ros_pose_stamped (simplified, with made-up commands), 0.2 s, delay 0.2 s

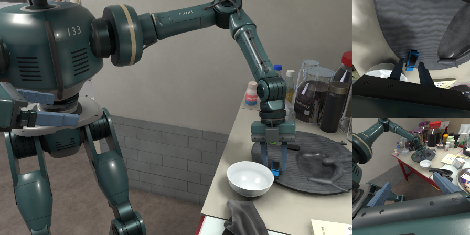R 430 -39 1093, -16 91 -39, 98 19 4, 110. L 479 480 822, 32 -6 -94, 69 70 19, 38. Camera 1022 -90 1376, -79 39 -48, 45 90 0
right_pose: {position: {x: 0.4303, y: -0.0394, z: 1.0929}, orientation: {x: -0.521, y: -0.650, z: -0.364, w: 0.416}}
right_gripper: {position: 0.1100}
left_pose: {position: {x: 0.4788, y: 0.4801, z: 0.8217}, orientation: {x: 0.387, y: 0.907, z: 0.037, w: 0.163}}
left_gripper: {position: 0.0377}

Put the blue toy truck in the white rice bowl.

right_pose: {position: {x: 0.4303, y: -0.0395, z: 1.0930}, orientation: {x: -0.521, y: -0.650, z: -0.364, w: 0.417}}
left_pose: {position: {x: 0.4803, y: 0.4797, z: 0.8205}, orientation: {x: 0.387, y: 0.907, z: 0.037, w: 0.164}}
left_gripper: {position: 0.0157}
